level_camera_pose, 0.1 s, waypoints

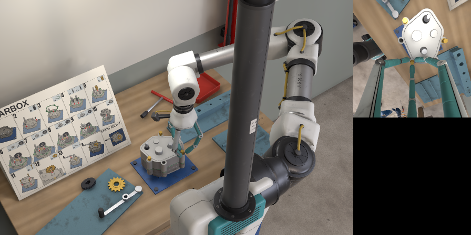R 28 1222 975, 0 100 0, 40 0 91, 17, tips 0 -15 200, 13 7 200, -13 8 200. Base. Camera 1342, 1 74 68, 100 -1 0
R507806494500600500540500591017t500500500i500500500m500500500 B500500500

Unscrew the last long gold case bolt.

R507806494500600500598500520016t500501499m501500499
